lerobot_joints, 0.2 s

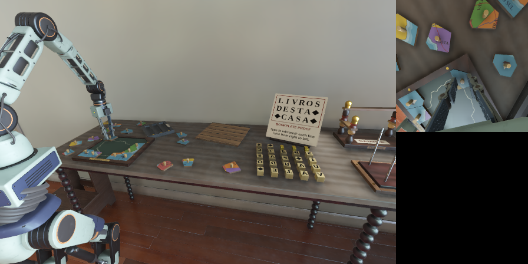R joints 23 39 9 105 -9 36 -64, 497 -130 45, 0 1 -100, 83 -56 0, 30. Torso joints 337. Base. Camera -556 -602 488, 91 -5 -42, -9 -99 -7
{"j1.pos": 23.0, "j2.pos": 39.5, "j3.pos": 9.2, "j4.pos": 105.2, "j5.pos": -9.4, "j6.pos": 36.3, "j7.pos": -64.3, "grip.pos": 22, "t1.pos": 337.0, "forward.pos": 0.0, "left.pos": 0.0, "turn_left.pos": 0.0}

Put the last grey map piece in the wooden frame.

{"j1.pos": 23.3, "j2.pos": 37.1, "j3.pos": 9.5, "j4.pos": 104.1, "j5.pos": -8.5, "j6.pos": 39.6, "j7.pos": -63.7, "grip.pos": 51, "t1.pos": 337.0, "forward.pos": 0.0, "left.pos": 0.2, "turn_left.pos": 0.0}
